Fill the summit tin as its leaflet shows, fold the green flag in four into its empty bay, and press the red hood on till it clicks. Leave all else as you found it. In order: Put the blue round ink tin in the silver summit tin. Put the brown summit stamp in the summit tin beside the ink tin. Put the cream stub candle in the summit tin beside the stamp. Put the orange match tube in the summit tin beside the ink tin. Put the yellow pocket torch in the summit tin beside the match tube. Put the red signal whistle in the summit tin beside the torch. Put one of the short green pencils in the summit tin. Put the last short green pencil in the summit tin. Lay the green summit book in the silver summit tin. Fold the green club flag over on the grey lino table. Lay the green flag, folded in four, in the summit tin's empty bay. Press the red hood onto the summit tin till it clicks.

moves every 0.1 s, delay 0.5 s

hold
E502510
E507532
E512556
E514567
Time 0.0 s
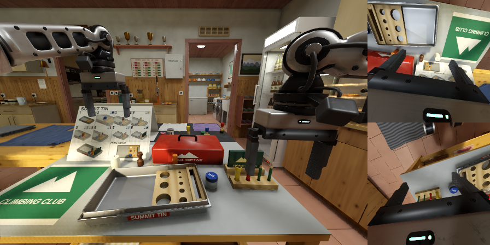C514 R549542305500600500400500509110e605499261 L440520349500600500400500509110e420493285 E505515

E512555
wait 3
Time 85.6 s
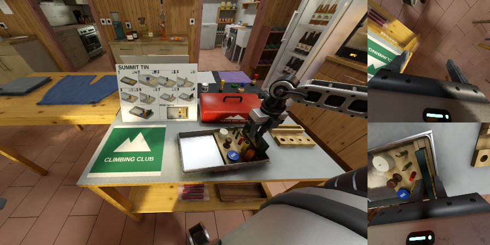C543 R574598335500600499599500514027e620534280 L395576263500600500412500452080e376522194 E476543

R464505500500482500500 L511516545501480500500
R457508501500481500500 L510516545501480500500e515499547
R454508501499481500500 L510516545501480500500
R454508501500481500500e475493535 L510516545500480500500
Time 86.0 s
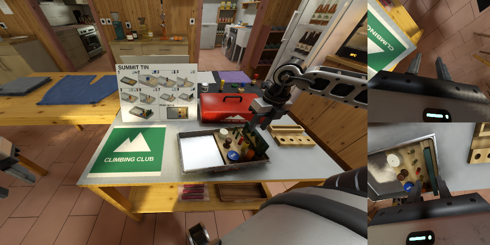C543 R571586335500600500599500515038e619533282 L399582281500600499428499431038e376514215 E476543

R455509501500481501500e473491533 L511516545500480500500
R455508501500482501500e470494533 L510516545501481500500
R455508501500482500500e468498532 L510516543501481500500
R454508501500481500500e464499531 L509515540501481500500
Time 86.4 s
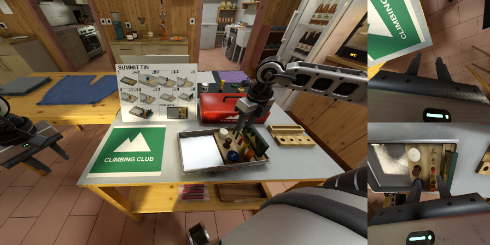C543 R556587335500600500592500539038e614531293 L404589300500600500451500413038e381513236 E476543

R454508501500481501500e462499528 L508516532501484500500
R454508501500482501500e461500525 L505518523501489500500
R454508501500482500500e458500523 L502521514
R455508501500481500500 L501522507
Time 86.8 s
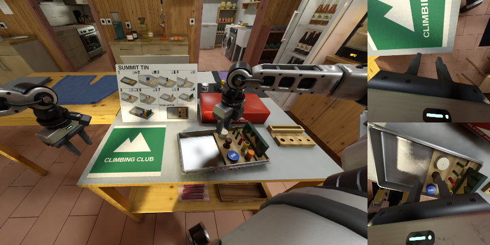C543 R536590336500600500578500562038e602529308 L409597320500600499478499402038e391517254 E476543

R454508501501481501500 L500515503500500501500
R455509501501482501500
R455508501500482500500
R455508501500481500500
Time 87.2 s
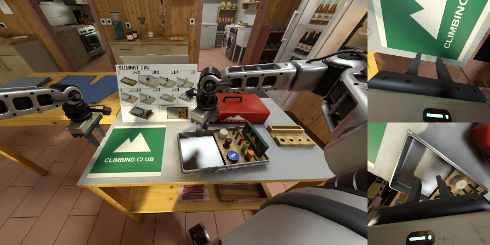C543 R516594336500600500558500582038e586529321 L412604333501600500501500400038e401525266 E476543

R456508501500481501500
R460508501501482501500
R469511500501486501500
R477514500500491500500
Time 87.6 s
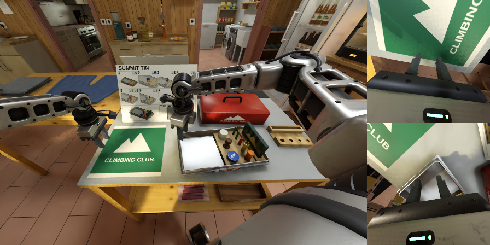C543 R497598336500600500533500594038e567531328 L412611335500600500502500400038e403530269 E476543

R486519501500496500500
R493521501
R498514501
R499505500
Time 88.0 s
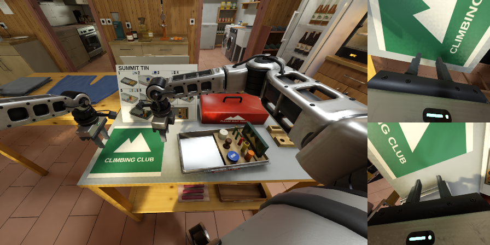C543 R478602337500600500506500600038e549533330 L412611335500600500502500400038e403529269 E476543

hold
hold
R501510500 L500511500
R501520500 L500520500
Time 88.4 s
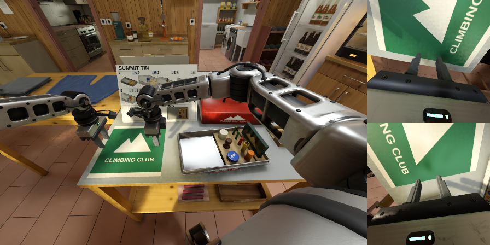C543 R471609337500600500498500600038e541538329 L412611335500600500502500400038e403529269 E476543

R500521500 L499521500
R500514500 L499514500
R500508499 L500508500
R500503500500500500487 L500504500500500500487
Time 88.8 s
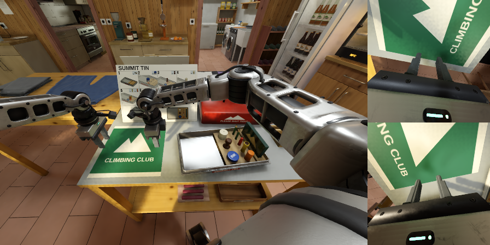C543 R471611337500600500498500600038e541538329 L412611335500600500502500400038e403529269 E476543

R500501500
R500502500500500500485 L500503500500500500490
L500503499500500500490
R500503501500500500494 L500504499500500500490
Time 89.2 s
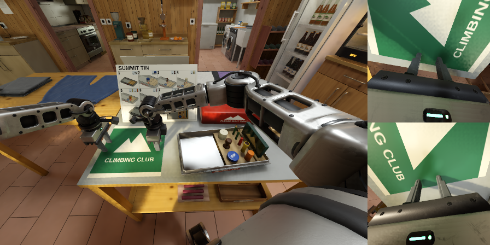C543 R471618337500600500498500600038e540542329 L412618335500600500502500400038e404534270 E476543

R500503501500500500494 L500503500500500500490
R500502500500500500495 L500503500500500500492
L500502500500500500494
R501501500
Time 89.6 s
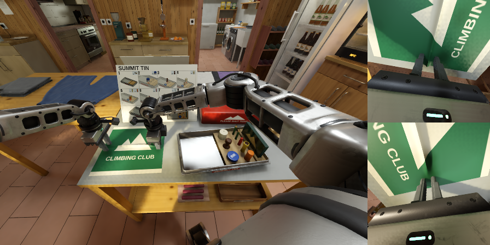C543 R471619337500600500498500600012e540543329 L412619336500600500502500400026e405535270 E476543

L500502500499500500495
hold
L500502500500500500500
hold
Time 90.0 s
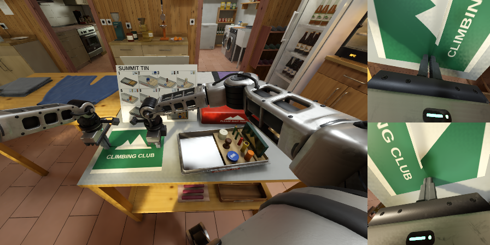C543 R471619337500600500498500600000e540543329 L412619336500600500502500400006e404535270 E476543

hold
R500495501
R500489501500500500540e499489502
R499489502500500500540e501490501
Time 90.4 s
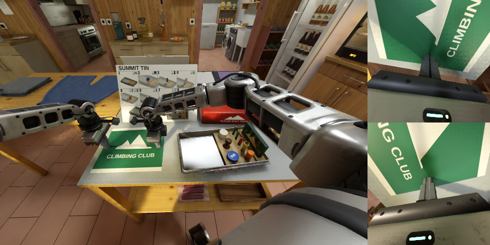C543 R471619337500600500498500600000e540543329 L412619336500600500502500400002e405535270 E476543

R500494503500500500540
R500498503500500500512
hold
hold
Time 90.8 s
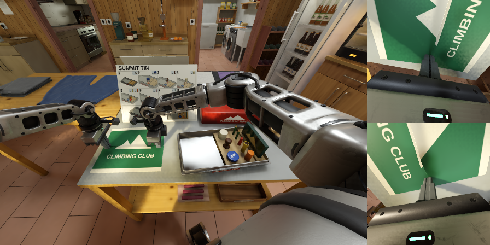C543 R471618337500600500498500600000e540542329 L412619336500600500502500400002e405535270 E476543

hold
hold
hold
R493504501499500500496
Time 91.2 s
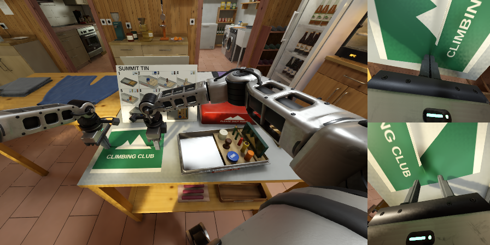C543 R471615338500600501498499600046e540540329 L412619336500600500502500400002e405535270 E476543

R488508501
R490510500
R496509500
R499506500
R500503501500500500490
R500502501
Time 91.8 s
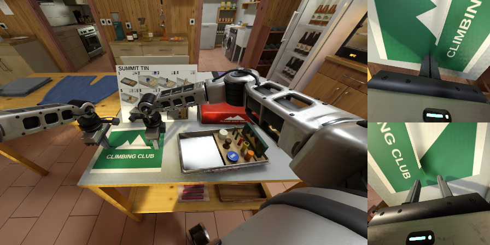C543 R469616338500600500498500600042e539540329 L412619336500600500502500400002e404535270 E476543

R500503500500500500490
hold
R501504500500500500490
R501503500500500500490
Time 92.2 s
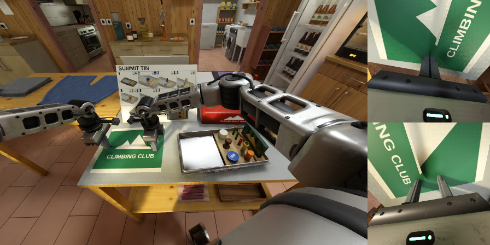C543 R468619338500600500498500600032e536543328 L412619336500600500502500400002e405535270 E476543

R501503500500500500494
R501502500500500499494
R500502501500500499495
R500502501
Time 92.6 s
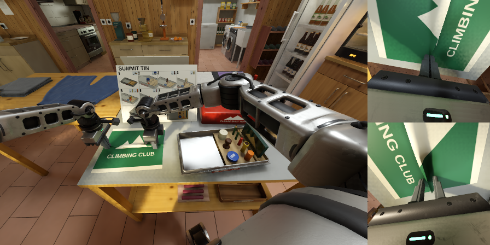C543 R467619338500600500498500600013e536543328 L412619336500600500502500400002e405535270 E476543

hold
hold
hold
R501489502 L500491501
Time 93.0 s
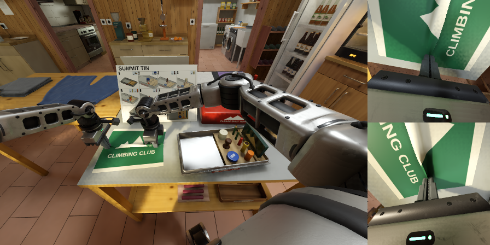C543 R468619338500600500497500600002e536543328 L412619336500600500502500400002e405535270 E476543

R501474503 L500480502
R500459504 L500467504
R500453505 L500461505
R500450505 L499457506
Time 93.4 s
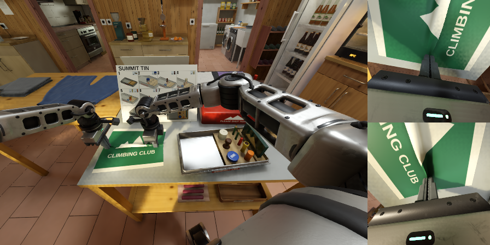C543 R467619338500600500497500600002e535543328 L412619336500600500502500400002e405535270 E476543

R500452505 L500457506
R500460504500500500500 L500458506
R500471504 L500461506
R500485502 L500468504
